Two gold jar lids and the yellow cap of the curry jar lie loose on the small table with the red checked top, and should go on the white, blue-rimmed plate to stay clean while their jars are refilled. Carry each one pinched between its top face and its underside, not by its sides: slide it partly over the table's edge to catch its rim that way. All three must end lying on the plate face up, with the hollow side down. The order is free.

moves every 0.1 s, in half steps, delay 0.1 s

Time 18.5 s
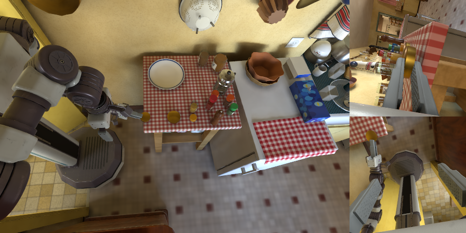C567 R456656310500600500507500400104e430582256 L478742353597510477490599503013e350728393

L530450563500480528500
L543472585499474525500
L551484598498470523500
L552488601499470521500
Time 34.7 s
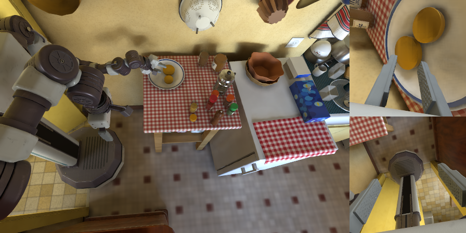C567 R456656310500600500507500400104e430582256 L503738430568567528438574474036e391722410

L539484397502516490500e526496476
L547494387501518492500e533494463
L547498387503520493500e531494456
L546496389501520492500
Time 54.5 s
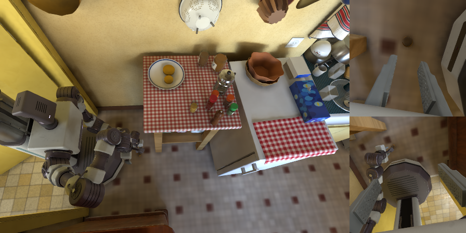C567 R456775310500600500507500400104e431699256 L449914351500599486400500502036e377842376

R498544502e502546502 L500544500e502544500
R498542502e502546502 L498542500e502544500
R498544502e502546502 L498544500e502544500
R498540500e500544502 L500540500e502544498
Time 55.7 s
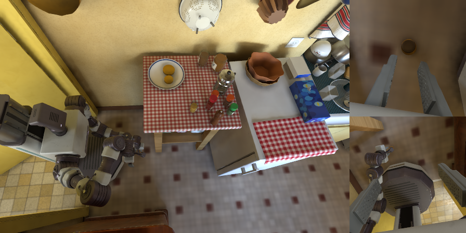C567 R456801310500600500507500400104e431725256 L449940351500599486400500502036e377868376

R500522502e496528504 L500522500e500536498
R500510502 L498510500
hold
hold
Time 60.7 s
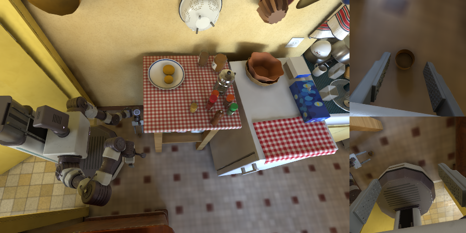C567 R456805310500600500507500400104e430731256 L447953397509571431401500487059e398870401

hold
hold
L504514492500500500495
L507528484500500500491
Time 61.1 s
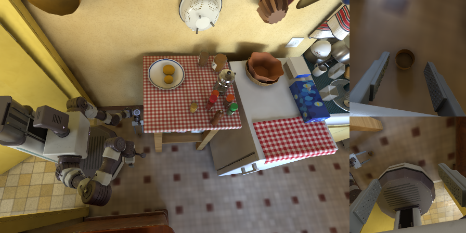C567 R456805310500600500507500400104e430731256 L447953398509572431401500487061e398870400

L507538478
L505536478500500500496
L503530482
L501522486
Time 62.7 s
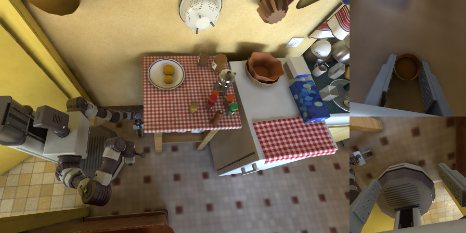C567 R456805310500600500507500400104e430731256 L448963392509572431401500488039e399868407

L500496502508500500500
L498496502518500501500
L496498500528500504500
L498498500536500504500
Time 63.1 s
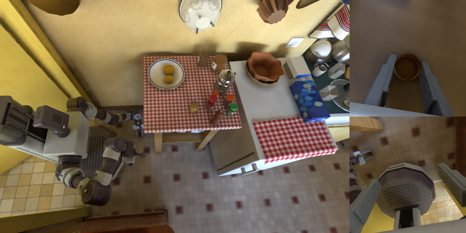C567 R456805310500600500507500400104e430731256 L448962392508577437401500487038e397870402

L500496502538500504500
L500494504540500504500
L500494504540500504500
L502496502540500504500
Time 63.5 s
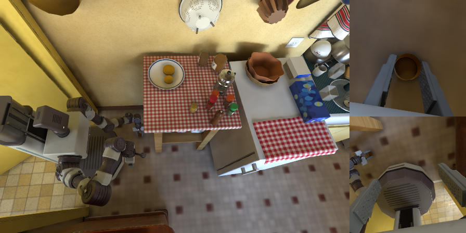C567 R456805310500600500507500400104e430731256 L448962393505591459401500487038e389874389

L502496504540500504500
L500496504540500504500
L500496502540500504500
L500498502540500504500
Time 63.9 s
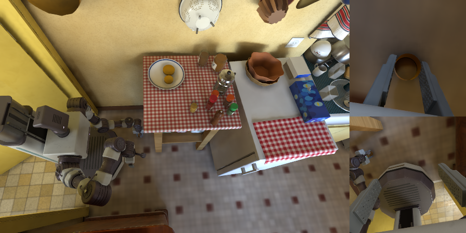C567 R456805310500600500507500400104e430731256 L448961394502599486401500487038e379876389

L500498502540500504500
L498498502540500506500
L498498502540502506500
L498500504540502506500
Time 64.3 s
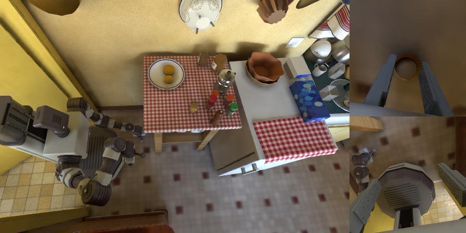C567 R456805310500600500507500400104e430731256 L448961394498599513401500487038e379876398

L498500504540502504500
L500500504538500504500
L500500504540500506500
L500500504540500506500
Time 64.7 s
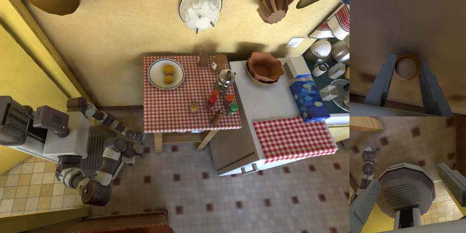C567 R456805310500600500507500400104e430731256 L448961395495592539401500487038e388873401

L500498504540500506500
L500498504538500504500
L500498502534500504500
L500498502526502504500e542470408
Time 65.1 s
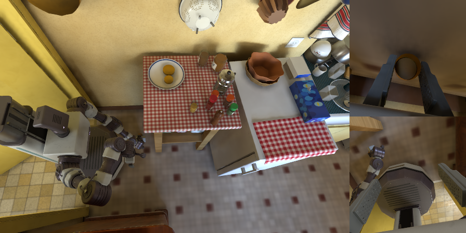C567 R456805310500600500507500400104e430731256 L448962396491578562401499487038e401869391

L500496502514500503500
L498498502506500500500
hold
hold
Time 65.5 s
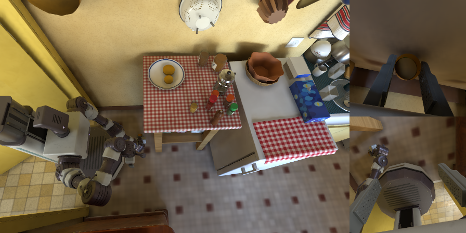C567 R456805310500600500507500400104e430731256 L448961397491572569401500487038e406865378

hold
hold
L498500500500500500510
L498500500500500500508
hold
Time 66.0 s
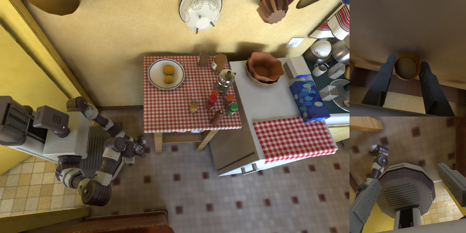C567 R456805310500600500507500400104e430731256 L448962396491572569401500487044e407865377

hold
hold
hold
hold
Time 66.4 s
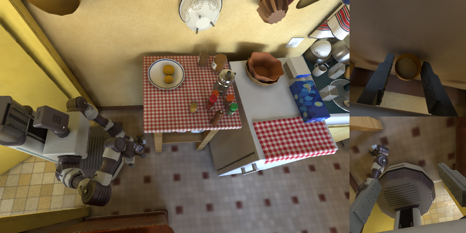C567 R456805310500600500507500400104e430731256 L448962396491572569401500487047e407864377

L502486498488500497503
L500474498478500497506e450536591
L498464502468500496500
L498458498464500496500
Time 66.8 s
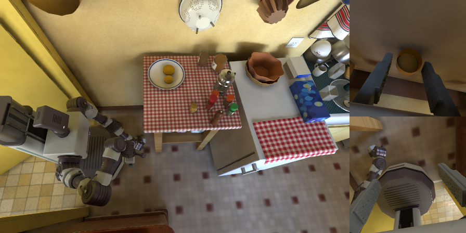C567 R456805310500600500507500400104e430731256 L448959396492578562401500487052e402868387

L500458500466494494500
L500466500472484492500
L500480500481474491500
L500490500487466489497
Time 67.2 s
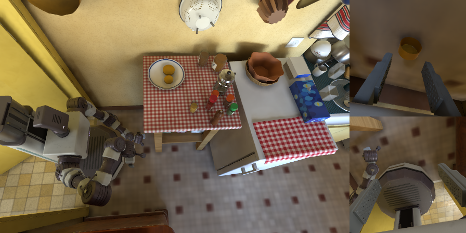C567 R456805310500600500507500400104e430731256 L448952396492590543402501481053e392872401

L500496498491464489500
L500498498493462490500
L500500500495462492500
L500500500495460492500
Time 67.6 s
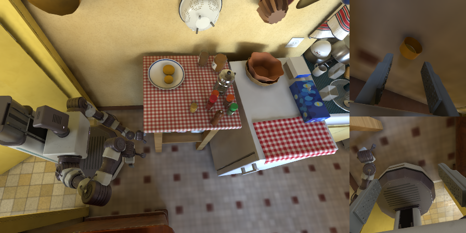C567 R456805310500600500507500400104e430731256 L448951395489593535410505457050e390873400

L500498500493462492500
L500498500493462490500
L500498498493462490497
L500500498495460490500
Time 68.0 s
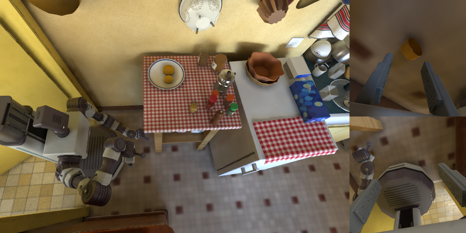C567 R456805310500600500507500400104e430731256 L448951395486595527425508434050e389873397

L498500500495460492500
L498500500493462492500
L500498498493462490500
L502498498493462490497
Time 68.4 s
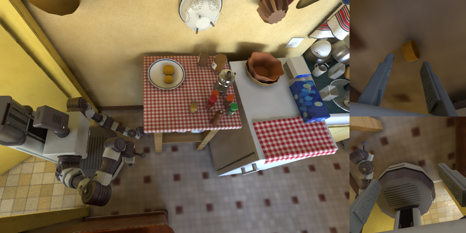C567 R456805310500600500507500400104e430731256 L447951395486597518446508416047e388874394

L502498498495462492500
L500500498493462492500
L500498500495462490500
L498498500493462490500
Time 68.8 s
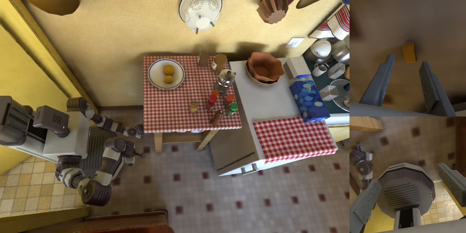C567 R456805310500600500507500400104e430731256 L448951395488599510470506405044e386874391

L500498500493462492500e498500472
L500500500493460492497
L502498498495464492500
L500498498495468492500
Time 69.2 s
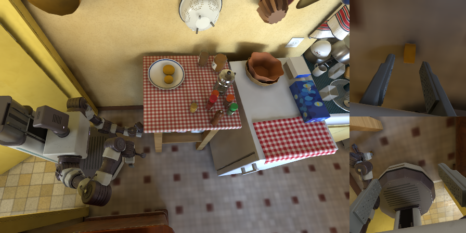C567 R456805310500600500507500400104e430731256 L448951395493600503497502400044e385875386

L500498500496476494500
L500500498498482496500
hold
hold
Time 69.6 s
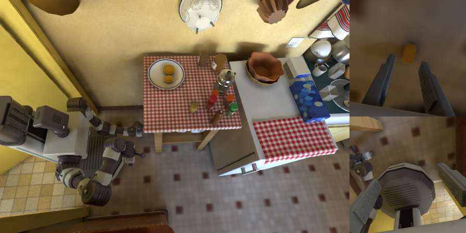C567 R456805310500600500507500400104e430731256 L448951395496600500512500401041e384875382

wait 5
L502498500
hold
hold
hold
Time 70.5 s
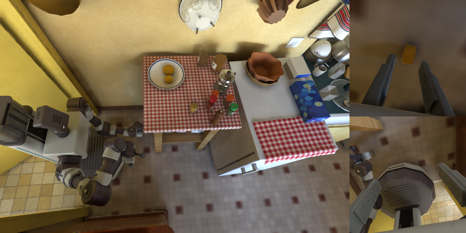C567 R456805310500600500507500400104e430731256 L448951394496600500512500401041e384874382

L500512500500500500497
L500526500500500500496
L500534498
L500532500
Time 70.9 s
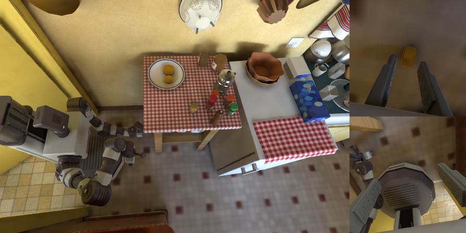C567 R456805310500600500507500400104e430731256 L448955394496600500513500401037e385874381

L500526500
L500520500500500498490e500500500
L500512500
L500508502
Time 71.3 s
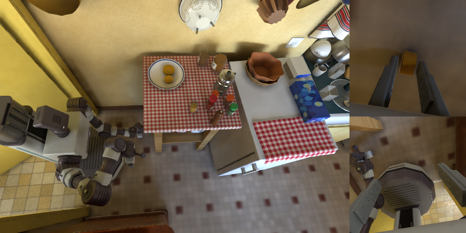C567 R456805310500600500507500400104e430731256 L449960394496600500513500401028e386873378

hold
hold
hold
L498498500498500500488
hold
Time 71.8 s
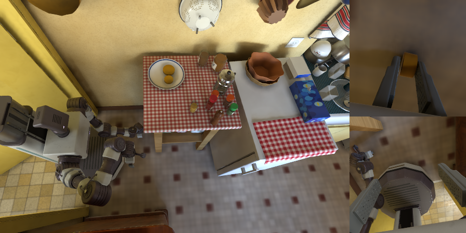C567 R456805310500600500507500400104e430731256 L449961395497600500512500401026e386873379

hold
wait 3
L500498500500500500490
L500496500
L500488500
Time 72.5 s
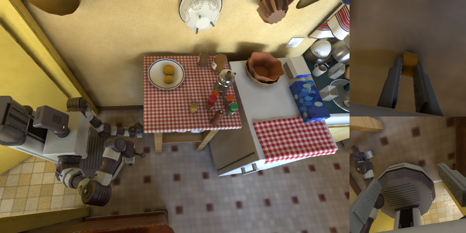C567 R456805310500600500507500400104e430731256 L448961395497600499512499401020e386873379

L500474502
L496458502
L488446499
L484446497
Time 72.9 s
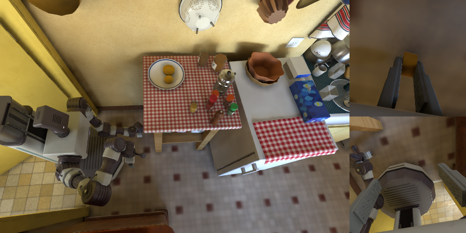C567 R456805310500600500507500400104e430731256 L448956395497600499513500401020e384874380

L482454499
L488470499
L492486500
hold
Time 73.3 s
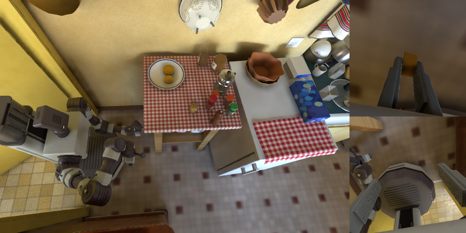C567 R456805310500600500507500400104e430731256 L445947395497600499513500401020e379876387

hold
hold
R498496500 L500496500
R498492500 L500492500e504494500
R498486502e502488502 L500486500e504488500
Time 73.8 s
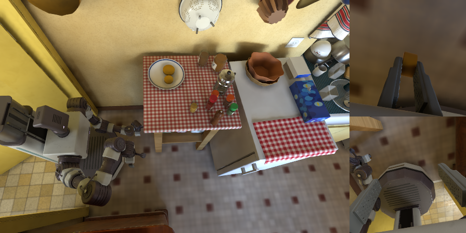C567 R456805310500600500507500400104e430731256 L445947394497600499513500401020e378876387

R498478502e502480502 L500478500e504478498
R498472500e502474500 L500472500e502472500
R498464500e502466500 L500464500e502464498
R498458500e502460500 L500458500e502458500
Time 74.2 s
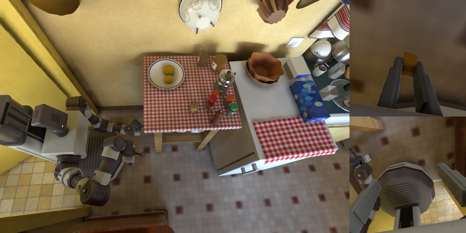C567 R456800310500600500507500400104e430727256 L445942394497600499513500401020e379873387

R500452500e502456502 L500452500e502454502
R500446500e500452502 L500446500e500454508
R498442500e498450504 L498444500e499454512
R498448502e500452502 L498448500e502454506
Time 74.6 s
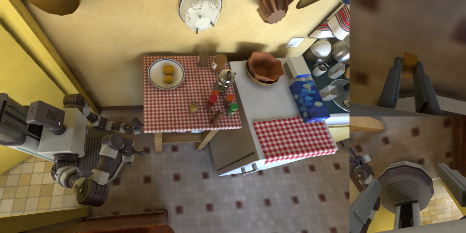C567 R456791310500600500507500400104e429719256 L445932394497600499512500401020e379864388

R498452502e502456502 L500452500e502454502
R500456500e502456502 L500454500e504454500
R498456500e502458500 L500456500e502456498
R498456500e502458500 L500456500e502454498
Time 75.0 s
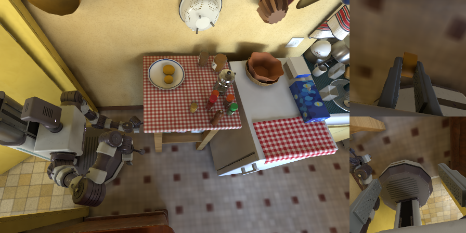C567 R456781310500600500507500400104e429709257 L445923394497600499512500401020e378855389

R498454500e502458500 L500454500e502454500
R498456500e502458502 L500456500e502454498
R498456502e502458502 L500456500e502454498
R498454502e502456502 L498454500e502456500
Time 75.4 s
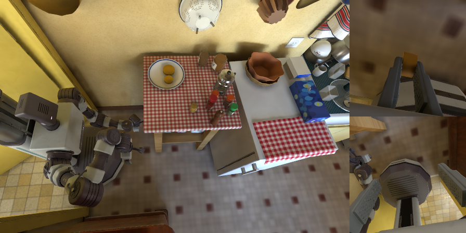C567 R456773310500600500507500400104e429701257 L445914394497600499513500401020e378847389

R498454500e502456502 L498454500e502456500
R498454500e502458500 L498456500e502456500
R498456500e502458500 L500456500e502456500
R498456500e502458502 L500456500e502456500
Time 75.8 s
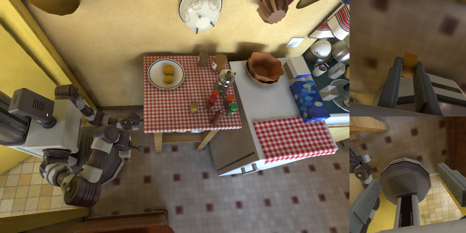C567 R456764310500600500507500400104e429692257 L445906394497600499513500401020e378838389

R498456500e502458502 L500456500e502456500
R498456500e502458502 L500456500e502456500
R498456502e502458502 L500454500e502456500
R498456502e502458502 L498454500e502456500
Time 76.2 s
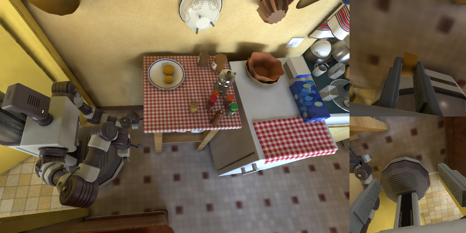C567 R456755310500600500507500400104e429683257 L445897394497600499513500401020e378830389

R498458500e504460500 L498460500e502456496
R500458500e504460500 L500460500e502456496
R498458500e504460500 L500458500e504456496
R498456502e502458502 L500454500e504456498
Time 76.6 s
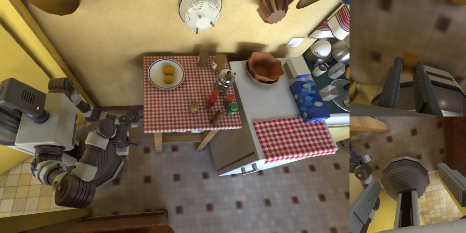C567 R456747310500600500507500400104e429675257 L445889394497600499513500401020e378821389

R498454500e500456502 L498452500e502456502
R498454500e502456502 L498454500e502456502
R498456500e502458502 L500456500e502456500
R498458502e504460500 L500458500e502456496
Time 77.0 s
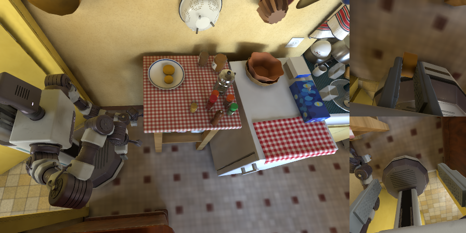C567 R456738310500600500507500400104e429666257 L445880394497600499512500401020e378812389

R498456500e502458502 L500456500e502454498
R498452500e502456502 L498454500e502454500
R498452500e502456502 L498454500e502456500
R498454502e502456502 L498454500e504456500
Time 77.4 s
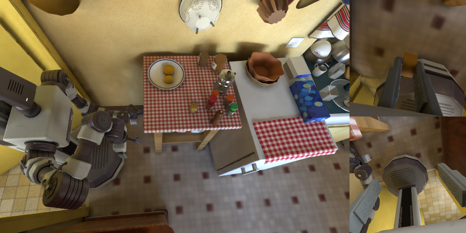C567 R456730310500600500507500400104e429658257 L445872394497600499513500401020e378804389

R498456502e502458502 L500456502e504456500
R498458500e502460500 L500458500e504456498
R498458500e502458500 L500456500e502456498
R498456500e502458500 L498454500e502454500
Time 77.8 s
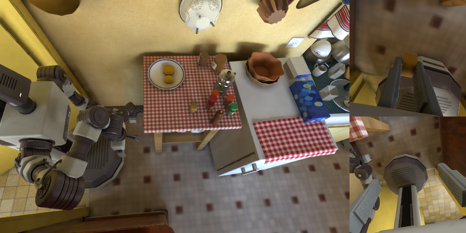C567 R456721310500600500507500400104e429649257 L445863394497600499512500401020e378795389

R498454500e502456502 L498454500e502454500
R496454500e502456502 L498454500e504454500
R496456502e502458502 L500456500e504454498
R498458502e504460500 L500458500e504454496
